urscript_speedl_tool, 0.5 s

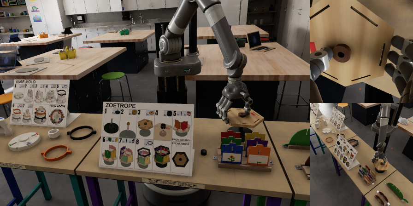R 370 543 1027, 9 100 2, -97 9 -21, 103, tips 0 -66 176, 30 61 178, 0 61 178, -30 61 178. Base. Camera 673, -3 40 91, 100 7 0

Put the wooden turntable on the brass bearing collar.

speedl(in_tool([0.000, 0.002, 0.016, 0.00, 0.00, 0.00]), a=5)
rq_move(107)
set_thumb([0.000, 0.000, 0.000])
set_index([0.000, 0.000, 0.000])
set_middle([0.000, 0.000, 0.000])
set_ring([0.000, 0.000, 0.000])
set_base([0.000, 0.000, 0.000])
